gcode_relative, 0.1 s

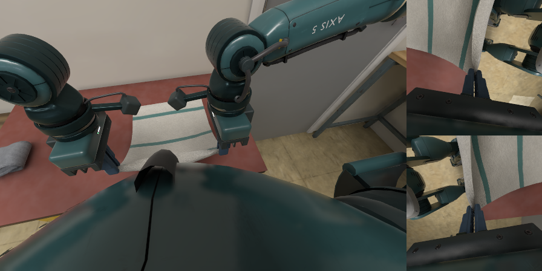R 267 -96 356, -12 0 -99, 99 -1 -12, 4. L 271 142 358, -12 0 -99, -99 -1 12, 4. Base. Camera 99 -15 674, 55 -12 -83, -21 -98 0

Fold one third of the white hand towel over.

T1 G91 G1 X-3.7 Y0.1 Z-2.3 A0.0 B0.1 C0.0 S0.0
T2 G91 G1 X-3.3 Y0.0 Z-2.5 A-0.2 B0.1 C0.0 S0.1
